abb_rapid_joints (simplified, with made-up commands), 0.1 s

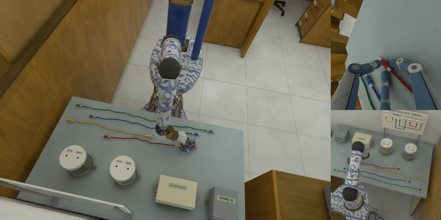R joints -6 61 0 100 74 49 24, 495 225 17, -5 72 -69, 7 -69 -72, 23, tips 0 -20 146, 18 8 146, -18 7 146. Torso joints 572. Base. Camera 951 82 1102, -52 -4 -85, -19 98 7
MoveAbsJ [-5.8,60.7,-0.2,100.5,74.4,48.9,24.1], v10, fine, tool0;
g_MoveTo 23.0;
Set_thumb [0.0,-20.2,146.3];
Set_index [17.8,7.6,145.7];
Set_middle [-17.6,7.0,145.5];
Set_torso [571.8];
Set_base [0.0,0.0,0.0];

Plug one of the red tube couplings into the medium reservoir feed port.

MoveAbsJ [-5.8,61.1,-0.2,100.3,74.5,48.6,23.8], v30, fine, tool0;
g_MoveTo 23.3;
Set_thumb [0.0,-20.9,146.6];
Set_index [12.4,7.8,146.6];
Set_middle [-12.5,8.1,146.8];
Set_base [-0.2,0.2,0.0];
